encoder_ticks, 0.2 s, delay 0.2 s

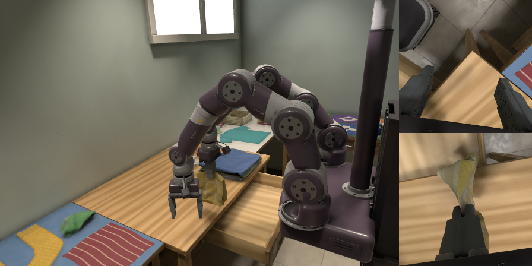R joints -26 39 2 93 0 46 25, 464 7 963, 0 0 -100, -1 100 0, 3. L joints 9 13 34 98 0 35 -70, 418 247 943, 1 0 -100, 87 50 1, 80. Torso joints 707. Base. Camera -64 843 1485, 54 -78 -32, -84 -54 -7
1753,2493,2068,3110,2047,2571,2337,3,2153,2195,2436,3159,2053,2444,1253,80,707,0,0,2048

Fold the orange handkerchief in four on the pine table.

1755,2500,2067,3102,2048,2574,2335,6,2153,2202,2434,3152,2053,2447,1254,80,707,-83,0,2048
